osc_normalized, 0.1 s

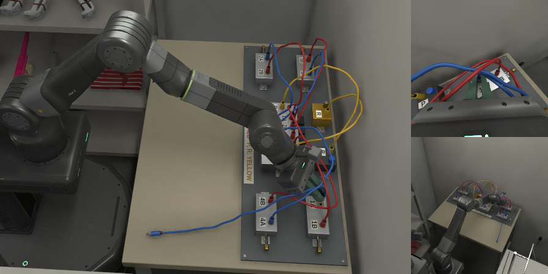R 832 -221 884, 65 -28 -71, -39 -92 0, 9. Base. Camera 584 -811 1948, -3 57 -82, 100 5 0

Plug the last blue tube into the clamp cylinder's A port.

[0.001, -0.002, -0.005, 0.000, 0.000, 0.000, 1.00, 0.000, 0.000, 0.000]
